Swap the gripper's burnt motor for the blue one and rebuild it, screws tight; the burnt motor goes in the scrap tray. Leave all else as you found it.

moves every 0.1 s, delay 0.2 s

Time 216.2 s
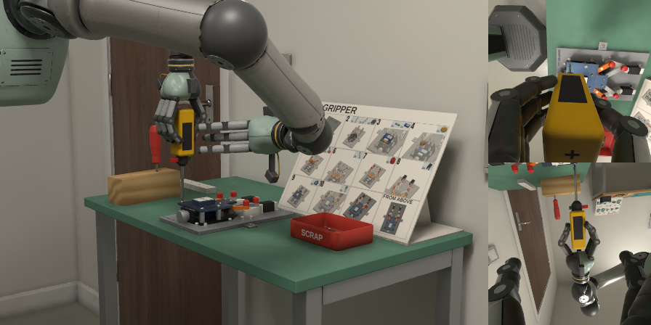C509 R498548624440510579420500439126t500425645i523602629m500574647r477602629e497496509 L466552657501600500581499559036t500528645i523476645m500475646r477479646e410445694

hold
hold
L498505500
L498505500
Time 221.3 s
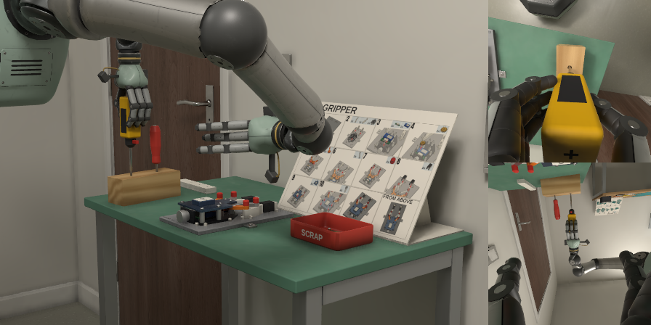C509 R498548624440510579420500439126t500425645i523602629m500574647r477602629e497496509 L428549714501600501431500573036t500528644i523476645m500474646r477479646e359451726

L499522503
L499509500t500479493i500510497m500511497r500510497
L497503498t500493498i500504499m500504499r500504499
Lt500501500i500499500m500499500r500499500
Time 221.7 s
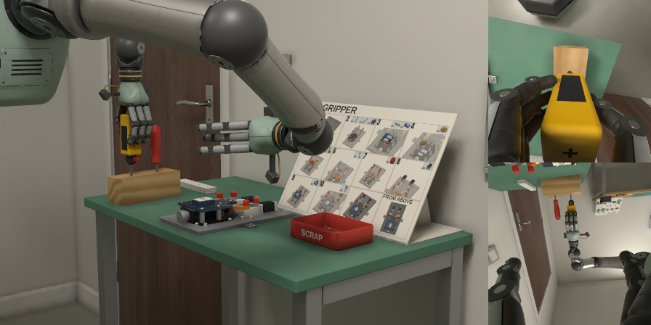C509 R498548625440511579420499439126t500425645i523602629m500574647r477602629e497496509 L427561714500600500431500573036t500528644i523475646m500474646r477479646e362456727

hold
Li500499500m500499500r500499500
Lt500500499i500499500m500499500r500499500
Lt500502500i500497500m500497500r500497500
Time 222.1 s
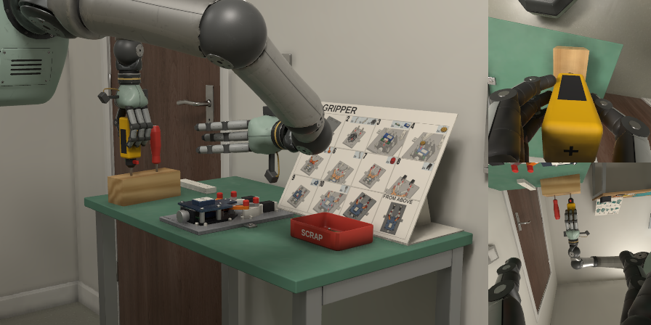C509 R498548624440510579420500439126t500425645i523602629m500574647r477602629e497496509 L427562713500600500431500573040t500530645i523474646m500472646r477477647e362457727

Lt500507500i500493500m500494500r500491500
Lt500510500i500489500m500492500r500485499
Lt500507500i500492500r500489500
L499500500i500496500r500494500
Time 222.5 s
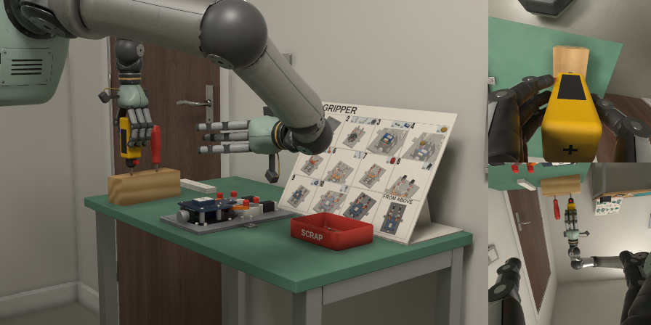C509 R498548624440510579420499439126t500425645i523602629m500574647r477602629e497496509 L427562714500600500431500573045t500532644i523470646m500469646r477473647e362457727

hold
hold
hold
L499493500t500504500i500496500m500496500r500496500
L499484500t500507500i500493500m500492500r500493500
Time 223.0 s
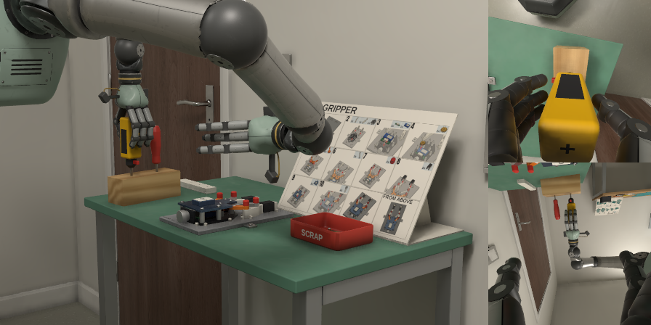C509 R498548624440510579420499439126t500425645i523602629m500574647r477602629e497496509 L427562714500600500431500573057t500539644i523463646m500464646r477463646e362457727

L499471500t500510500i500490500m500490500r500490500
L498460499t500511500i500489500m500489500r500489500
L498450499t500510500i500490500m500490500r500490500e491476492
L497448499e491473490
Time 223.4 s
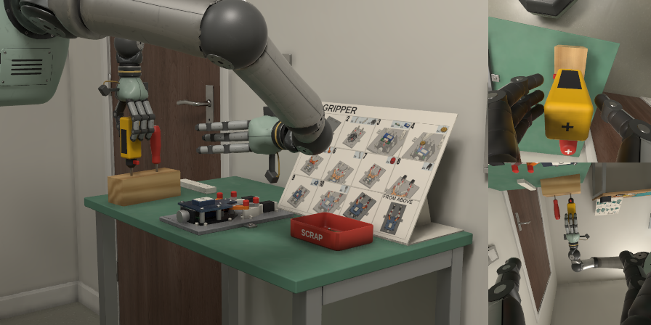C509 R498548624440510579420499439126t500425645i523602629m500574647r477602629e497496509 L427555714500600500431500573069t500544644i523457646m500457646r477457647e360454726

L494451497e490470487
L492456495e489470486
L492468495e493480490
L494481497
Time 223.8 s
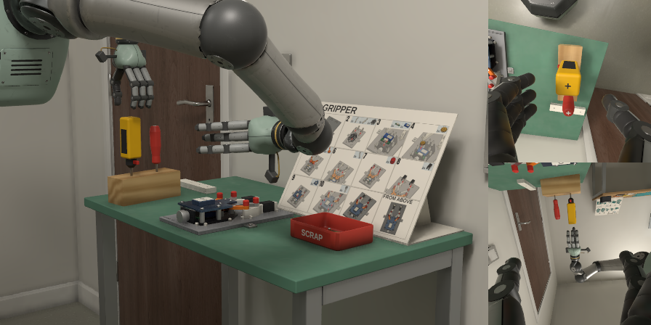C509 R498548624440510579420499439126t500425645i523602629m500574647r477602629e497496509 L426536713501600500431500573087t500553645i523448646m500448646r477448647e355442722

L496492499
hold
hold
hold
